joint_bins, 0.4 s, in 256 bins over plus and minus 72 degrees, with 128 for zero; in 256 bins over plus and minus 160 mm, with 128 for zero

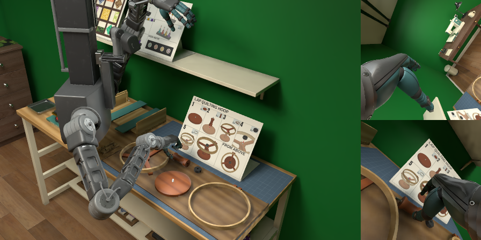R joints 35 50 -58 139 22 -53 30, 422 -27 86, 39 21 -90, 56 72 41, 35, tips 15 12 124, 15 81 125, 6 44 74, -10 40 66. L joints 152 -4 -81 42 101 -80 4, 436 -115 733, 56 4 -83, -58 73 -36, 96, tips 15 12 123, 21 -106 124, 4 -106 125, -13 -107 122. Torso joints 273. Base. Camera 520 -1416 1098, -5 86 -51, 100 7 3

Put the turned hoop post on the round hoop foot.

124 123 125 121 121 132 127 64 128 135 128 128 122 128 128 128 128 128 128 128 128 128 128 128 128 128 128 255 128 128 128 128 128 128 128 128 128 128 128 128 128 128 128 128
